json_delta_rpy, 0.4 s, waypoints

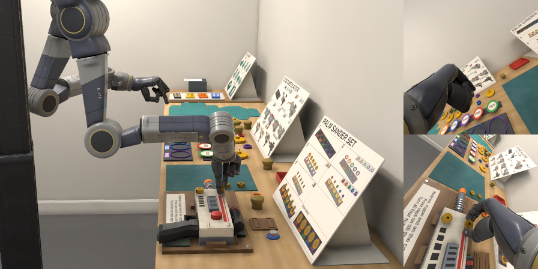R 448 -214 66, 0 0 -100, 48 87 0, 22, tips 15 28 124, 24 63 125, 7 65 125, -10 43 56, -22 42 51. L 408 276 220, 62 -16 -76, -74 20 -64, 0, tips 21 -44 80, 17 -48 124, 6 -44 74, -10 -40 66, -22 -39 59. Base. Camera -39 -1517 614, 30 91 -27, 95 -31 1

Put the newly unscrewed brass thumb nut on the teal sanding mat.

{"right": {"position": {"x": -0.3, "y": 0.5, "z": 0.4}, "rotation": {"roll": -0.1, "pitch": 0.1, "yaw": -48.7}, "grip": 0.32, "thumb": {"thumb_x": 0.0, "thumb_y": -3.6, "thumb_z": 0.0}, "index": {"index_x": 0.1, "index_y": 6.5, "index_z": 0.0}, "middle": {"middle_x": 0.0, "middle_y": 4.5, "middle_z": 0.0}, "ring": {"ring_x": 0.1, "ring_y": -2.3, "ring_z": 5.9}, "little": {"little_x": 0.4, "little_y": -1.5, "little_z": 4.7}}, "left": {"position": {"x": 0.3, "y": 0.4, "z": -0.1}, "thumb": {"thumb_x": -0.4, "thumb_y": 0.1, "thumb_z": 0.5}, "index": {"index_x": 0.0, "index_y": -0.5, "index_z": 0.3}, "middle": {"middle_x": 0.2, "middle_y": 0.0, "middle_z": 0.2}, "ring": {"ring_x": 0.0, "ring_y": 0.0, "ring_z": -0.1}, "little": {"little_x": 0.0, "little_y": -0.1, "little_z": 0.3}}, "base": {"forward": -0.2, "left": 0.0, "turn_left": 0.0}}
